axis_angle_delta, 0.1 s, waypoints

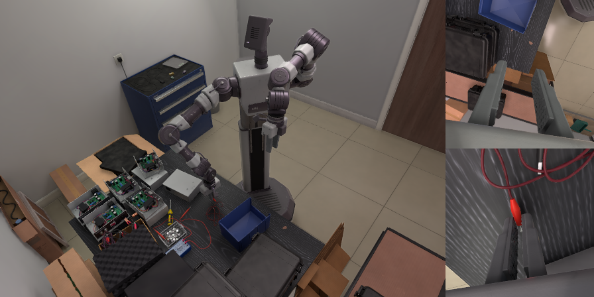R 314 -364 762, 1 0 -100, 49 -87 0, 8. L 506 -85 1262, 11 -12 -99, -59 79 -16, 34. Camera 1339 -362 2102, -73 7 -68, 18 98 -9

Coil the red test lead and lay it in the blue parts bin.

right position: -0.6 -0.1 4.4; rotation: 0.08 -0.06 -0.99 12.0; gripper: 0.0
left position: -0.5 -0.6 4.0; rotation: -0.32 -0.01 0.95 27.4; gripper: 3.0
